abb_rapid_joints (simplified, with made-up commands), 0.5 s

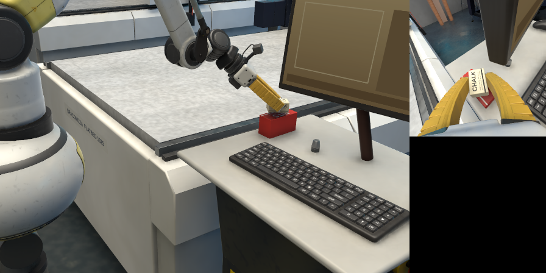R joints -8 58 152 -37 55 52, 767 -29 92, 63 -41 -66, -55 -84 1, 38. Torso joints 237. Camera -117 -939 553, 51 75 -41, 83 -56 1
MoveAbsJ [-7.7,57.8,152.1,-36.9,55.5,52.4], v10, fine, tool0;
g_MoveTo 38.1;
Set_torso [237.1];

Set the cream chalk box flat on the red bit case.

MoveAbsJ [-7.6,60.2,152.2,-36.7,54.9,52.5], v40, fine, tool0;
g_MoveTo 35.2;
